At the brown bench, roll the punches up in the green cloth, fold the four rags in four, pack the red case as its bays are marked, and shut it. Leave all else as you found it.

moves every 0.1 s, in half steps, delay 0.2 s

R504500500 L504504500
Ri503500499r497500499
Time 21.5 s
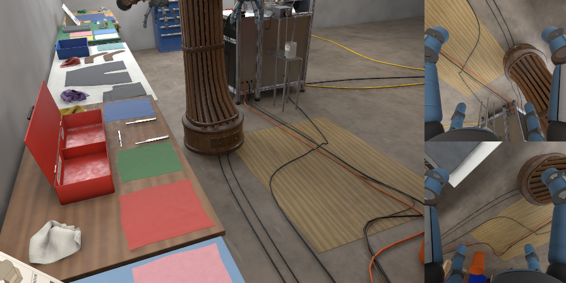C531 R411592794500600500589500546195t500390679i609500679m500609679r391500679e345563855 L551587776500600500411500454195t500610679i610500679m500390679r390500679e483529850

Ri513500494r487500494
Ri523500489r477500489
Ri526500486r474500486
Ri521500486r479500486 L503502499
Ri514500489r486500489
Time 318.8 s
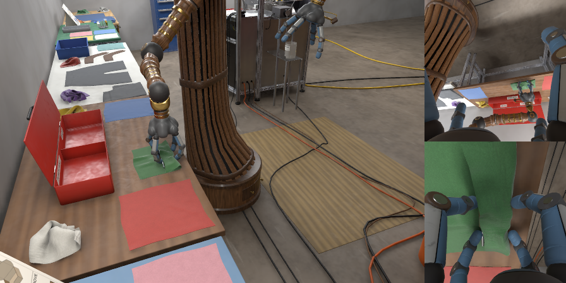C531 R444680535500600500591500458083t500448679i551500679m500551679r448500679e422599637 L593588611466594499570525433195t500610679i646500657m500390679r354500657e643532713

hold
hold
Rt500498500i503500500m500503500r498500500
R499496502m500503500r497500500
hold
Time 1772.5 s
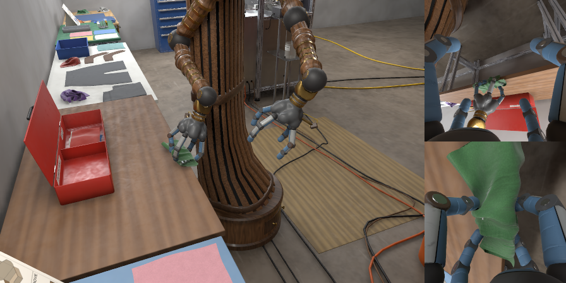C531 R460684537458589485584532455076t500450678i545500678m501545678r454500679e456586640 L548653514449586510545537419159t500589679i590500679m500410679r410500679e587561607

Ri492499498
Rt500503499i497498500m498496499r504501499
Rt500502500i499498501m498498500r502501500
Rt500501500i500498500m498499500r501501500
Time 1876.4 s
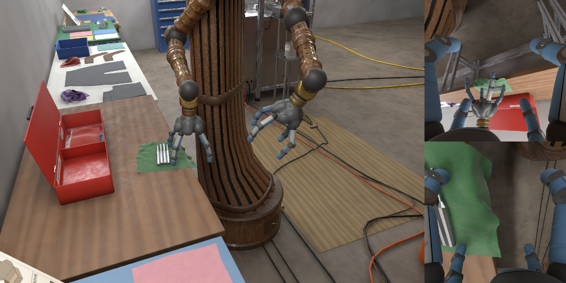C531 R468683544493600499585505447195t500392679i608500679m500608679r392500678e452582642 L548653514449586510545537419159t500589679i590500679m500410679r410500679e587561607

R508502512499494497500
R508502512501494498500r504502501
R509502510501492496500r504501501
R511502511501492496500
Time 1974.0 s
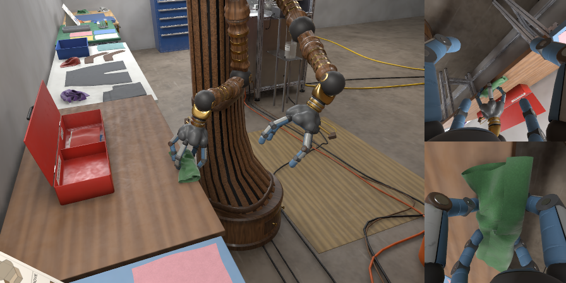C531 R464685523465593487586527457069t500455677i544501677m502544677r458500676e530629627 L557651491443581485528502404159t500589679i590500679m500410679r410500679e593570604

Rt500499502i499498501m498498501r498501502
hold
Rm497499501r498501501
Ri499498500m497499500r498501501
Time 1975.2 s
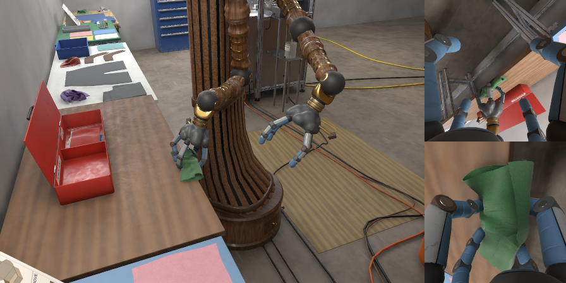C531 R465684523463592486586528456063t500459679i542502679m502541679r460500678e531628629 L556651491443581485528502404159t500589679i590500679m500410679r410500679e593570604

R497496503
R497496503499502504500
R499496502496502511500
R503494503492500521500
R504492506491500524500
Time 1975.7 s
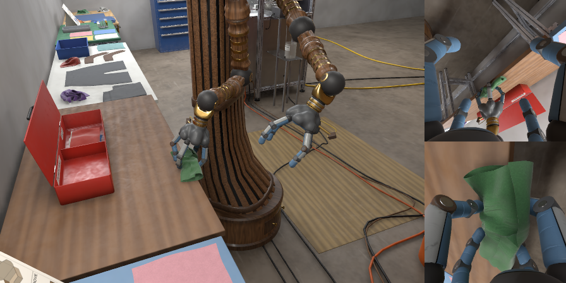C531 R465684523462591486585528456064t500459679i542502679m502542679r459500678e531628629 L556651491443581485528502404159t500589679i590500679m500410679r410500679e593570604

R505492504491500524500
R503494503491500524500
R505496504492500522500
R503496503492500522500
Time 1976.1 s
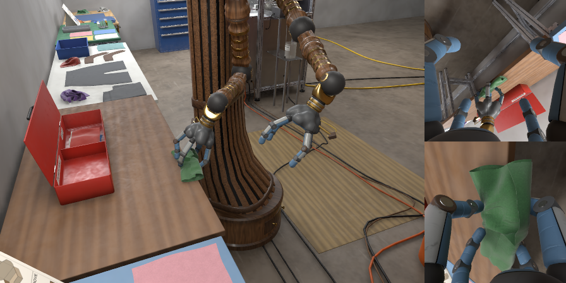C531 R466683523448583481580539454065t500459679i543502679m503543680r459500678e532626637 L557651491443581485528502404159t500589679i590500679m500410679r410500679e593570604

R503496503492500522500i498498499m497497499
R502496505491500524500t500499500i499498499m497499499r498500500e511492517
R502496505490500522500t500496500i501498499m497501499r496500500
R500496504493500512500t500495500i502498499m497502499r495500500
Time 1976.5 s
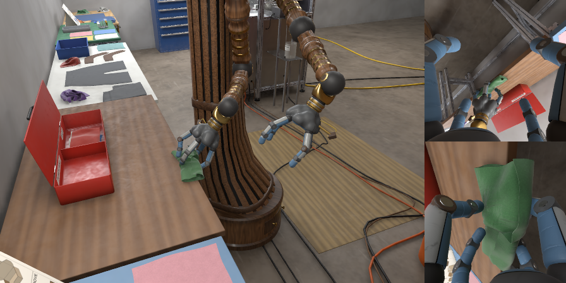C531 R467682524435573477573549452065t500459679i544502679m503544680r459500678e533623642 L557651491443581485528502404159t500589679i590500679m500410679r410500679e593570603

Rt500496500i502498500
Ri501498500m497502500
Ri501497500m496501500
hold
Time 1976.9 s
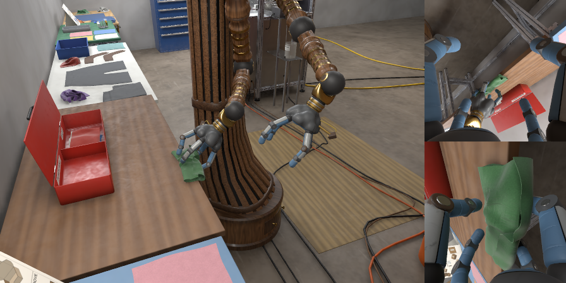C531 R468682524429565473568554450072t500454679i546502679m502546679r455500678e535622645 L556651491443581485528502404159t500589679i590500679m500410679r410500679e593570604

Ri500497500
Rm497500500
Ri499498500m497500500
R497498501499502502500t500502500i497499500m498498500r502500500
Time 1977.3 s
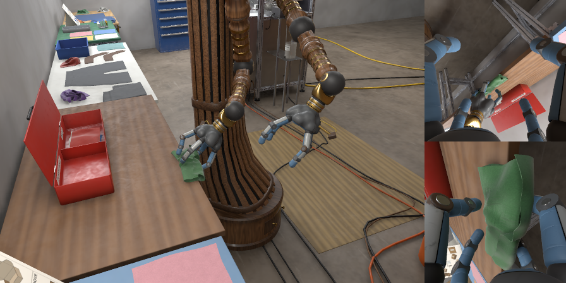C531 R468682524429565473568554450074t500454679i548500679m501547679r454500678e535622645 L556651491443581485528502404159t500589679i590500679m500410679r410500679e593570604

R499500502499502504500i497500499m499497499
R501500503499500504500t500506498i491500497m499491498r508500498
R500502504498500506500t500510497i484500495m499484496r514500496
R500500504498500506500t500509497i485500495m499484495r514500495
R500500504498500506500t500509497i484499495m499482494r514500495
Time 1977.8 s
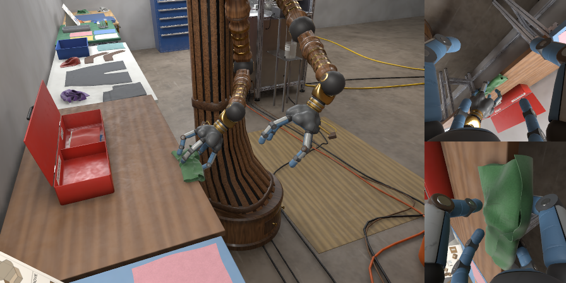C531 R468682524428563473567555449070t500457678i546500678m501546678r457500678e535622645 L557651491443581485528502404159t500589679i590500679m500410679r410500679e593570604

R501500503498500506500t500506499i489499497m499488496r507500498
R499500502498502506500t500506499i489499497m499488497r506500499
R499500504498502506500t500506498i489499496m499489496r507500498
R499500504498500506500t500506498i489499496m499489496r507500498
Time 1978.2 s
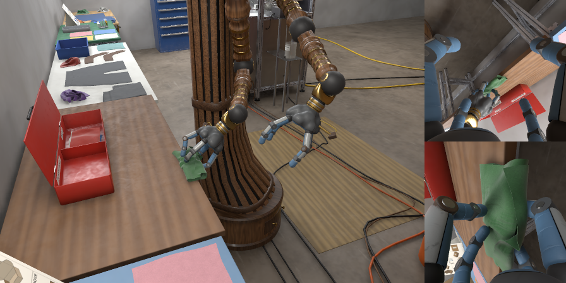C531 R469682524426561472565556449046t500467675i533501675m501533675r472500673e535621646 L557651491443581485528502404159t500589679i590500679m500410679r410500679e593570604

R499500504498500506500t500505499i490499497m499489496r506500498
R500500504498500506500t500500501i496499500m499496500r501501501
R500500504498500506500t500496504i502499503m499502503r495501504
Rt500495503i505499503m499505503r494501504
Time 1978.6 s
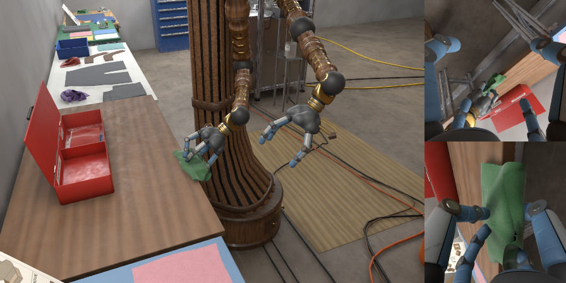C531 R469683525423557472562558448030t500475673i525501673m501525672r478499672e535621646 L557651491443581485528502404159t500589679i590500679m500410679r410500679e593570604

R497500501t500497502i503499502m499503502r496501502
Rt500495503i509499505m498509505r492501504
Ri509498505m498509505
Ri508498505m498508505
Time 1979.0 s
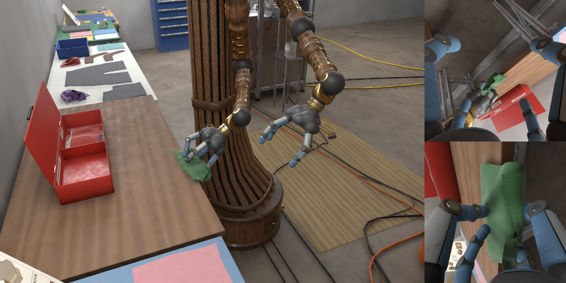C531 R470683525421555471561559447037t500471676i528501675m501528675r473500676e535621647 L556651491443581485528502404159t500589679i590500679m500410679r410500679e593570604

Ri504498502m498506503
Rt500505500i495499500m498497500r504500500
Ri491499498m499493499r505500500
R497496501t500505500m499492499r505500500
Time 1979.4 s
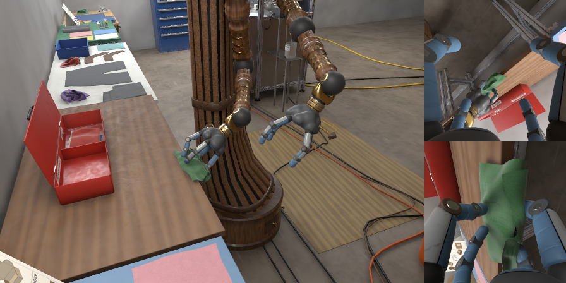C531 R470683525422555471561559447049t500467679i537501681m501535680r467500679e535621647 L557651491443581485528502404159t500589679i590500679m500410679r410500679e593570604

R496494500t500505500i490499498m499492499r505500500
R495492502t500506500i491499499m499491499r505500500
R495492502t500506500m498491498r505500500
Rt500506500i490498498m498490498r506500500
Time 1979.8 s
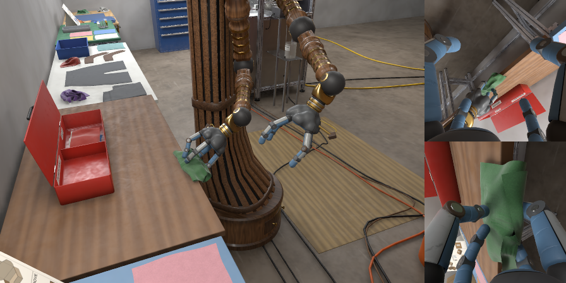C531 R470683525422555471561559447040t500473679i532501680m502533681r472500679e535621647 L557651491443581485528502404159t500589679i590500679m500410679r410500679e593570604

R494494500t500506500i489498498m498490498r506500500
R494494500t500506499m498490497r501500499
R494494500t500507499i488497497m498489497
R494494500t500507499i487497496m498489497
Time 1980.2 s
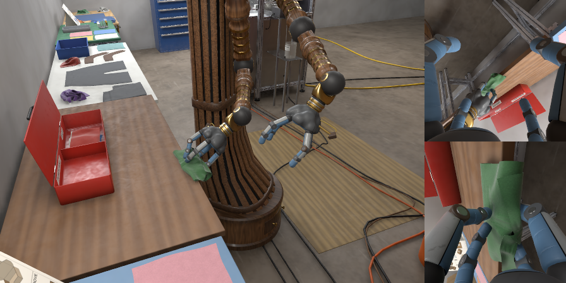C531 R471682525422555471561559448030t500480680i529503682m502529681r477500680e535621647 L557651491443581485528502404159t500589679i590500679m500410679r410500679e593570604

R494492500t500502499i487497497
Ri491497496m497489497
Rm497488497
Ri492496496m497488497
